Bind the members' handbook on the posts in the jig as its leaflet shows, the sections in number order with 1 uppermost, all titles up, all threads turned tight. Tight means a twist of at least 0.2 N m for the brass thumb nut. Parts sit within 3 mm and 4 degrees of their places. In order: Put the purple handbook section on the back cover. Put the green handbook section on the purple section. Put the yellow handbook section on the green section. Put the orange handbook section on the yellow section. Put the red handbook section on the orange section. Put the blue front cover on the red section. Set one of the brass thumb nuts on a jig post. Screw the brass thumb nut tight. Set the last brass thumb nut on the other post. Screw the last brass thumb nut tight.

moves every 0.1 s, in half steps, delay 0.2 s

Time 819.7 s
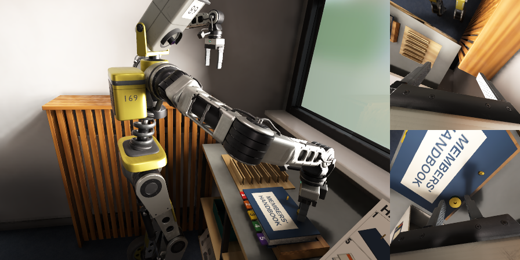C522 R593627386500600500537500593045e533547354 L527532534500600500459500591110e466489571

R500500500500388500500
R500500500500388500500
R500500500500388500500
R500500500500388500500
R500500500500388500500
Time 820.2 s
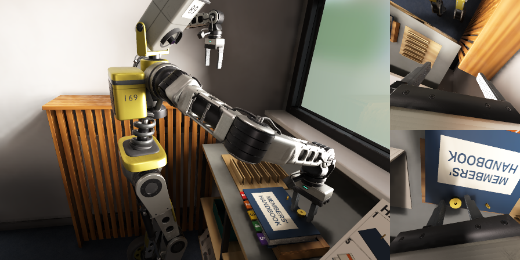C522 R593627386500600500438500579045e533547354 L527532534500600500459500591110e466489571

R500500500500388500500
R500500500499388498500
R500500500499386498500
R500500500500386500500
R500500500500388500500
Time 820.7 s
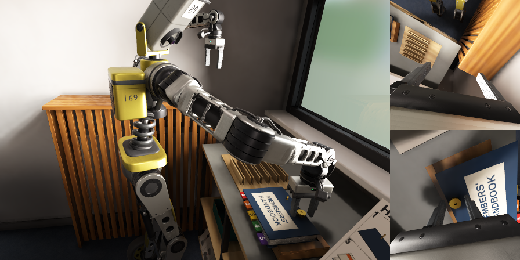C522 R593627386500600500401500487045e533547354 L527532534500600500459500591110e466489571

R500500500500388500500
R500500500500388500500
R500500500500388500500
R500500500500388500500
R500500500500394500460e499492498
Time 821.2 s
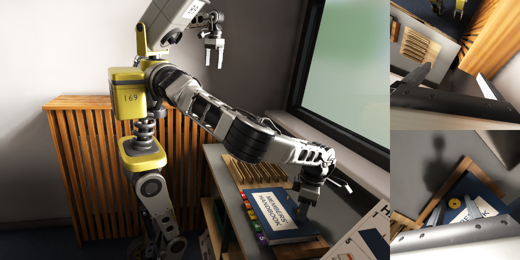C522 R593627386500600500461500408045e533547354 L527532534500600500459500591110e466489571

R500500500500430500460
R500500500500470500469
hold
hold
hold
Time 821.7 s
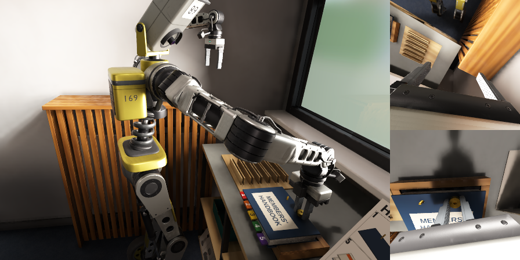C522 R593627386500600500533500406024e533546354 L527532534500600500459500591110e466489571

hold
R501500497500546500500
R501500497500592500500
R501498497500612500500
R501498497500614500500
R501498497498616501500
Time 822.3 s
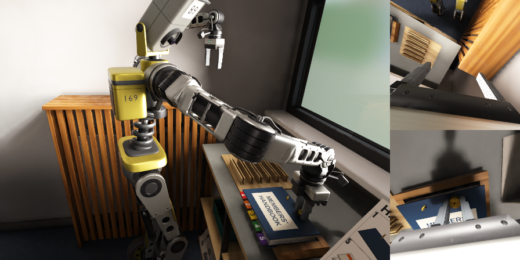C522 R593627386500600500503500400024e533546354 L527532534500600500459500591110e466489571

R501500497498616501500
R501498497498614501500
R501498497498614501500
R501498497498614501500
R501498497498614501500
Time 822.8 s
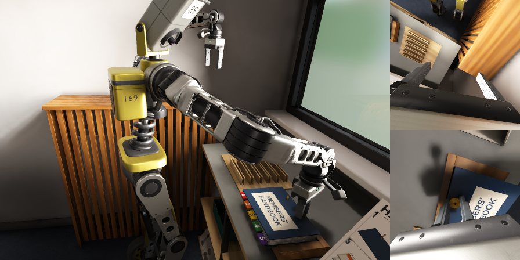C522 R593627386500600501410500457023e533547354 L527532534500600500459500591110e466489571

R501498497498614501500
R501498497498614501500
R501498497498612501500
R501498497500612500500e505494502
R501498497500614500500
